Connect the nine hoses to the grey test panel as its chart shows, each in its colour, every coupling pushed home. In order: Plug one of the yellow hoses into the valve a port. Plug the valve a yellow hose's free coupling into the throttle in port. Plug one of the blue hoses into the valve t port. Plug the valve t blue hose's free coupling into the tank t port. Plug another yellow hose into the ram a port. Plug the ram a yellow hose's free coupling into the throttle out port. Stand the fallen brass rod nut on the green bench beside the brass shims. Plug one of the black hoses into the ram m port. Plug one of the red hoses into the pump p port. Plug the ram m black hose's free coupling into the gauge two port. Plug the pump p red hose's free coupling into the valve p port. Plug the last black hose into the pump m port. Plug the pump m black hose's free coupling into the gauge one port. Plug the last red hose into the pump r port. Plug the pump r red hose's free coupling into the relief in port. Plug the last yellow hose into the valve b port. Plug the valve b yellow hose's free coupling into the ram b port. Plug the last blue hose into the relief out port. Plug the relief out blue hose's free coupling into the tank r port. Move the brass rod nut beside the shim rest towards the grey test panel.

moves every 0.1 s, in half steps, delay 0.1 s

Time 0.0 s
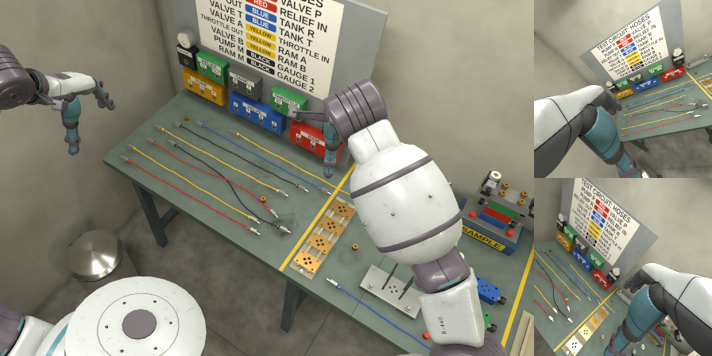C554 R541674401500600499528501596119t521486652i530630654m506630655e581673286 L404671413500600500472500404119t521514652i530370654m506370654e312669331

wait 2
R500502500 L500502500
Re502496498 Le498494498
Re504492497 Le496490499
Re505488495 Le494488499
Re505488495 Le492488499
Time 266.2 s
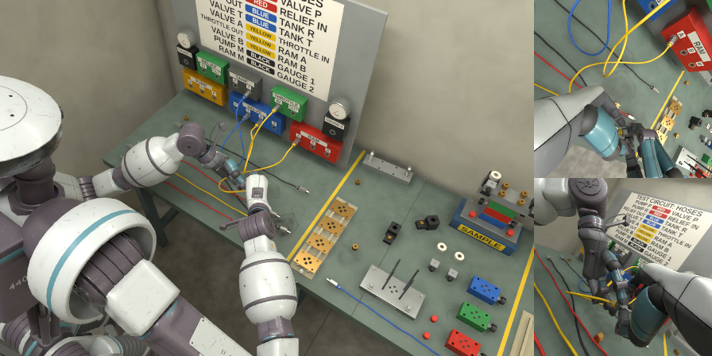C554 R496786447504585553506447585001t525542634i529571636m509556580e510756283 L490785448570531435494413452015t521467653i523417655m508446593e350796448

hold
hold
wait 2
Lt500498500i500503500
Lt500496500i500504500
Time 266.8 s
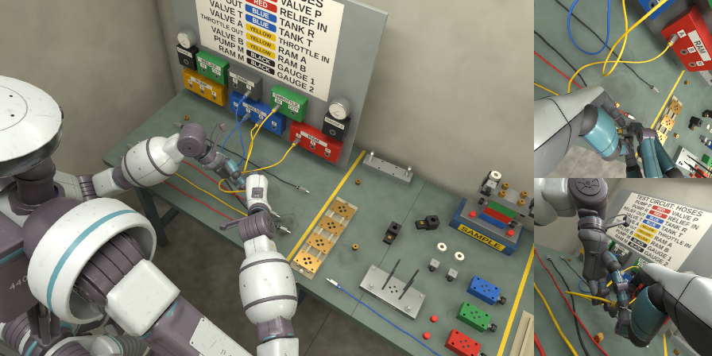C554 R496786447504585553506447585001t525542634i529571636m509556580e510756283 L490785448570531435494413452015t521467653i523417655m508446593e349795449

Li500504500
Lt500497500i500504500
Lt500497500i501504500
Li501504500
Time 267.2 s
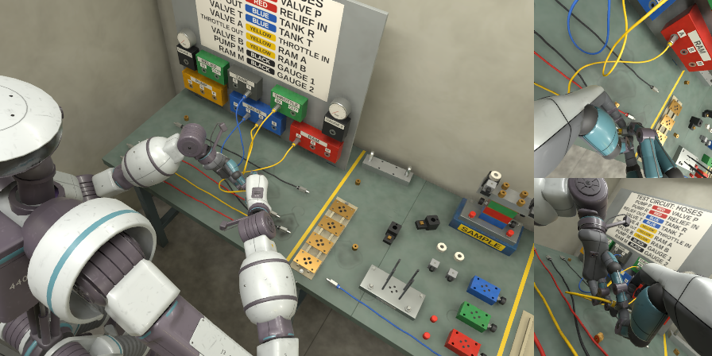C554 R496786447504585553506447585001t525542634i529571636m509556580e510756283 L490785448570531435494412452009t522463653i523422655m508446593e349795449

Lt500497500i501504500
Lt500497500i500504500
Li499499500
Lt499497501
Rt502511495m500500499 Lt500497499i501506498
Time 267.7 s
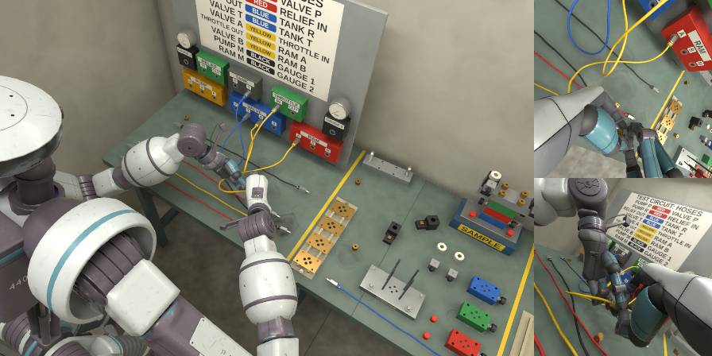C554 R496786447504585553506447585001t525542634i529571636m509556580e510756283 L490785448570531435494412452004t522459653i524425655m508446593e349795449

Lt501489496i503515495m501500497
Lt502481493i504523492m501501496
Lt502479493i503523492m500500496
Lm500500496
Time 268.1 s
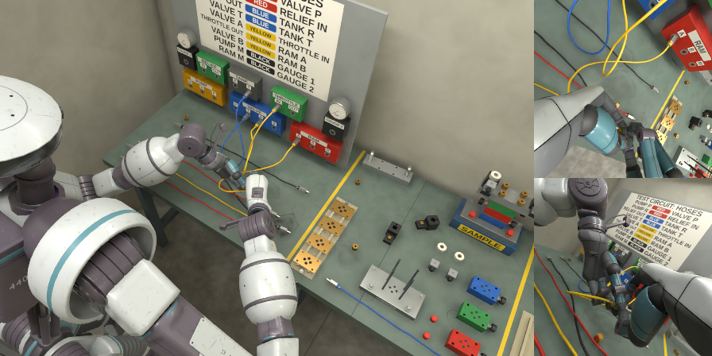C554 R496786447504585553506447585001t525542634i529571636m509556579e510756283 L491785448570531435494412452000t522458652i524428654m509446589e350795449

Li504521492m500500496
Lm500500496
Lm500500496
hold
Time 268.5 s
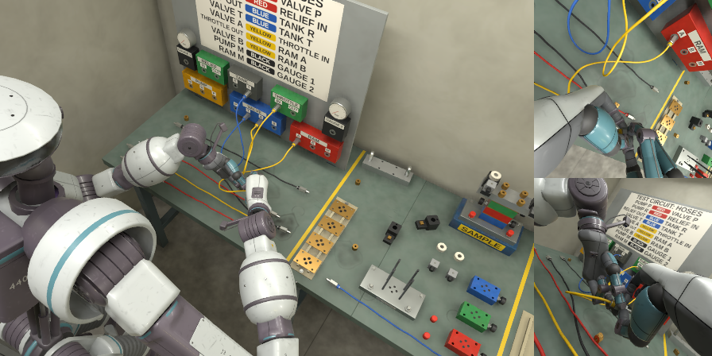C554 R496786447504585553506447585001t525542634i529571636m509556579e510756283 L490785448570531435494412452000t521458653i525428655m509446585e349795449

Rt501506498i500494497 Lm500500496
Rt499500500i500499500
Rt500499500i500501500
R500502500 Lt503480493m500498498
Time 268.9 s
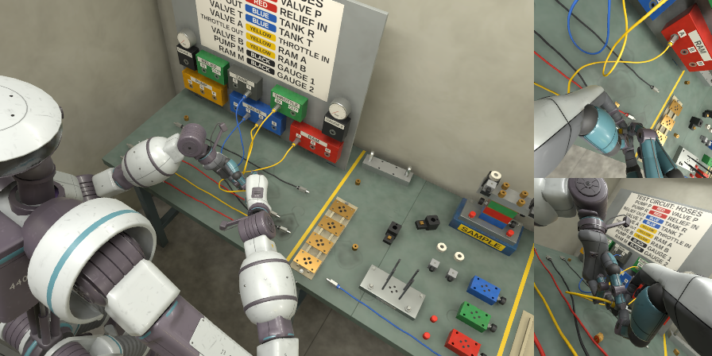C554 R496786447504585553506447585001t525542634i528571636m509556579e510756283 L490785448570531435494412452000t522458653i525428655m509446581e350795449

Rt500499500i500501500
Rt500498500i500502500
Rt500494500i500506500m500500501
Rt500490500i498511499m500499506
